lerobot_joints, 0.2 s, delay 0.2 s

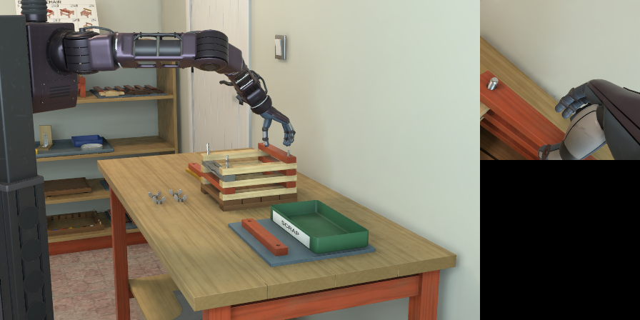R joints 96 60 -122 82 57 -48 78, 566 -412 160, 0 0 -100, 82 -57 0, 47, tips 12 10 105, 18 69 105, 4 69 105, -11 69 102, -23 71 92. Torso joints 715. Base. Camera -1029 -1426 544, 79 57 -23, 58 -81 -1
{"j1.pos": 96.0, "j2.pos": 60.0, "j3.pos": -121.7, "j4.pos": 81.8, "j5.pos": 56.5, "j6.pos": -48.2, "j7.pos": 77.6, "grip.pos": 58, "thumb_x.pos": 12.3, "thumb_y.pos": 9.5, "thumb_z.pos": 104.6, "index_x.pos": 18.0, "index_y.pos": 69.1, "index_z.pos": 105.4, "middle_x.pos": 3.6, "middle_y.pos": 69.0, "middle_z.pos": 105.4, "ring_x.pos": -10.6, "ring_y.pos": 69.2, "ring_z.pos": 102.4, "little_x.pos": -23.5, "little_y.pos": 70.6, "little_z.pos": 91.9, "t1.pos": 714.6, "forward.pos": 0.0, "left.pos": 0.0, "turn_left.pos": 0.0}

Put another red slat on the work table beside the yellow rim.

{"j1.pos": 92.7, "j2.pos": 59.0, "j3.pos": -121.5, "j4.pos": 80.2, "j5.pos": 54.6, "j6.pos": -46.1, "j7.pos": 79.8, "grip.pos": 31, "thumb_x.pos": 12.4, "thumb_y.pos": 20.4, "thumb_z.pos": 104.7, "index_x.pos": 18.0, "index_y.pos": 58.2, "index_z.pos": 105.4, "middle_x.pos": 3.6, "middle_y.pos": 58.1, "middle_z.pos": 105.5, "ring_x.pos": -10.6, "ring_y.pos": 58.3, "ring_z.pos": 102.5, "little_x.pos": -23.5, "little_y.pos": 60.7, "little_z.pos": 91.9, "t1.pos": 714.6, "forward.pos": 0.0, "left.pos": 0.0, "turn_left.pos": 0.0}
